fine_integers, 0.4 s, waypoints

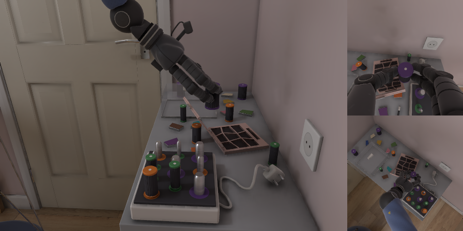R 915 -131 210, 74 -3 -68, -4 -100 -1, 29, tips 0 -27 177, 15 24 178, -15 25 178. Base. Camera 833 -799 441, -2 91 -41, 100 0 -3
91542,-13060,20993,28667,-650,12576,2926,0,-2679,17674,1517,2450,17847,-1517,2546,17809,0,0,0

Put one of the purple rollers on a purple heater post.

88131,-19686,18897,28514,-1240,12411,1479,0,-1760,17409,1517,1582,17621,-1517,1777,17609,3,7,9
